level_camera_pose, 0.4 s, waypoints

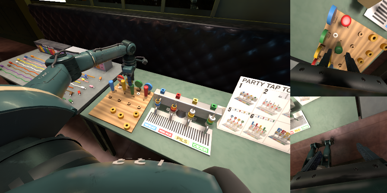R 460 203 -36, 0 100 0, 85 0 -52, 110. L -86 445 580, -1 100 0, -19 0 -98, 44. Base. Head 32 45. Camera 586, 0 71 71, 100 0 0
R615551241500600500585500448110 L479611395499600500481500402044 B500500500 E500500

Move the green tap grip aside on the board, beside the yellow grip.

L478625395500600500480500402044
